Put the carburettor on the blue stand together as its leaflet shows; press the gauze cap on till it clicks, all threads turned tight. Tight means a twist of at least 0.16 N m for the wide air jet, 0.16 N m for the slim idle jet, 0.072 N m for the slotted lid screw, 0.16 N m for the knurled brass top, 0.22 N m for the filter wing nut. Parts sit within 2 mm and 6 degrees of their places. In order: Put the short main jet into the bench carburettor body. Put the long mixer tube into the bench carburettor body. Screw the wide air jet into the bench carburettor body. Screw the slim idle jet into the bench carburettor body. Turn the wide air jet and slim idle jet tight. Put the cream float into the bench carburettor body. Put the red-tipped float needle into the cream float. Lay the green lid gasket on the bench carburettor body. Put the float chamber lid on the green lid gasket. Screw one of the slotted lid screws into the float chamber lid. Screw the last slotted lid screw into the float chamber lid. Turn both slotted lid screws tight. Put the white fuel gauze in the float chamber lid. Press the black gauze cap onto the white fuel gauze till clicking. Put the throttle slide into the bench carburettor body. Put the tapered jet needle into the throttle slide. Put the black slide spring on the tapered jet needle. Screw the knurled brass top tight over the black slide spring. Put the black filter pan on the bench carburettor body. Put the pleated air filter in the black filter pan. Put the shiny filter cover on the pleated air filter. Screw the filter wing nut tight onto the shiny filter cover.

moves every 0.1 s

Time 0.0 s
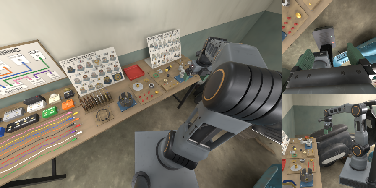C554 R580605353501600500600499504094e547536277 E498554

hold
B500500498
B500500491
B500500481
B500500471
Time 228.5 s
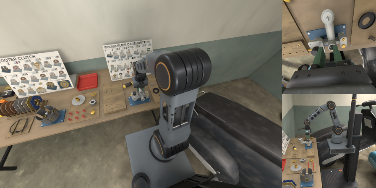C554 R498636360500600501596500527020e524539294 E483554

R455488488
R445499485
R443514485
R448528486
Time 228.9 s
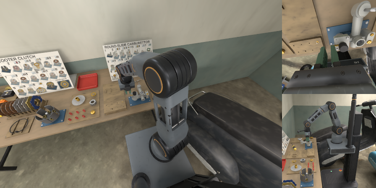C554 R475637354500600501596500527014e517540295 E483554

R459534488
R472534492500500500500
R485526496
R494516498
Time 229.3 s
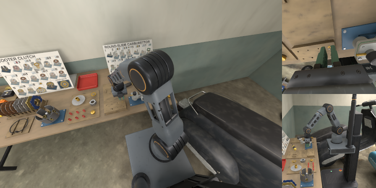C554 R465650351501600501596499527014e507545301 E483554

R499507499
hold
hold
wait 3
R500503500
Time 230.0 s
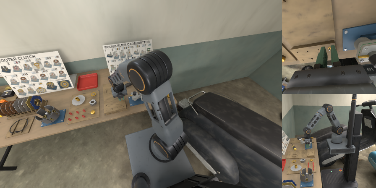C554 R465651350500600501596500527014e506545302 E483554

R500506500
R500509500
R500511500
R500510500
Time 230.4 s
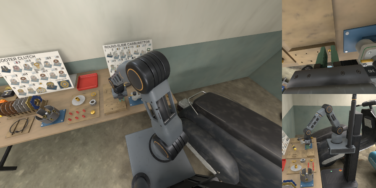C554 R465654350500600501596500527014e505546303 E483554

R500506500
R500502501
hold
hold
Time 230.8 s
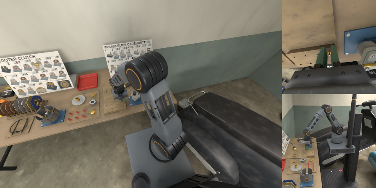C554 R465656351500600501596500527014e504547304 E483554

R500500500500500500486
hold
hold
hold
hold
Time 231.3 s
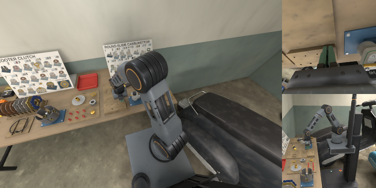C554 R465656351500600501596500527002e504547304 E483554

hold
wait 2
R500495500
R501489500
R501486500
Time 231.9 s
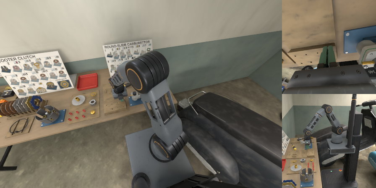C554 R465654351500600501596500527002e505546303 E483554

R501486500
R502485501
R506481502
R517471505
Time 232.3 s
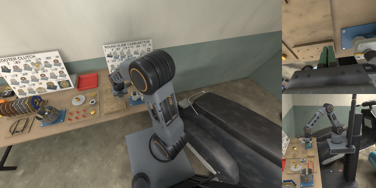C554 R466647351500600501596500527002e509544300 E483554

R529461509
R540455512499500500500
R546457514
R552475516500500500500
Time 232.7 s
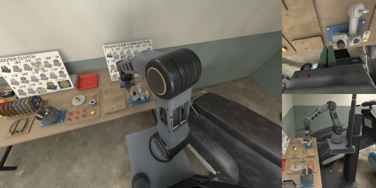C554 R482629356499600500596500527002e520538292 E483554

R556495517
R546513514
R531522509
R516520505
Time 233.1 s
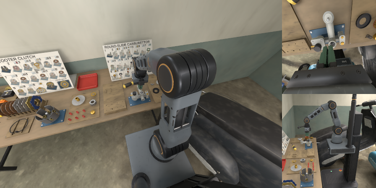C554 R501632361499600500596501527002e525538293 E483554

R506512502
hold
R499501500
hold
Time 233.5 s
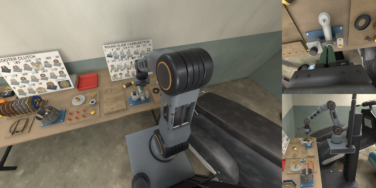C554 R502635362500600501596500527002e524538294 E483554

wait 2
R500501500
R500502500
R500503500
R500504500
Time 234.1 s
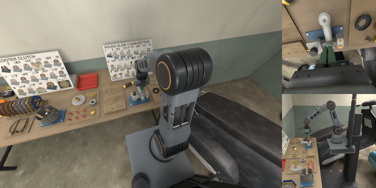C554 R502636362500600501596500527002e524539295 E483554

R500505500
R500505500
R500505500
R500506500
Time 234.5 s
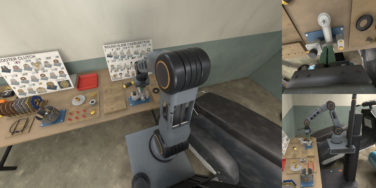C554 R502638362500600501596500527002e524539296 E483554

R500506500
R500505500
R500505500
R500505500
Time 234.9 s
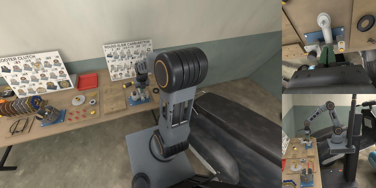C554 R502640362500600501596500527002e523540297 E483554

R500505500
R500505500
R500505500
R500504500
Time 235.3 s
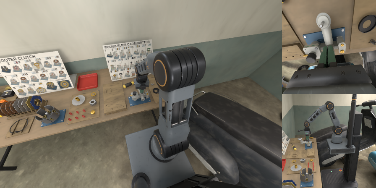C554 R502643362500600500596500527002e523540299 E483554

hold
hold
R500500500499500499510
hold
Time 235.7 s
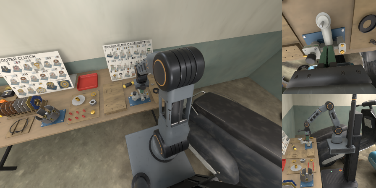C554 R502643362501600500596499527002e523540299 E483554

R500500500500500500500
hold
hold
R500495500
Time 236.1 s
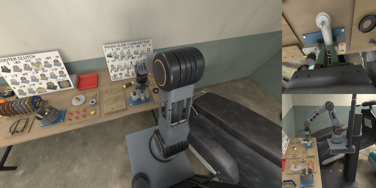C554 R502643362500600500596500527012e523540299 E483554

R501491500500500500513
R504488501500501500500
R511489501500502500500
R529494503500504501500
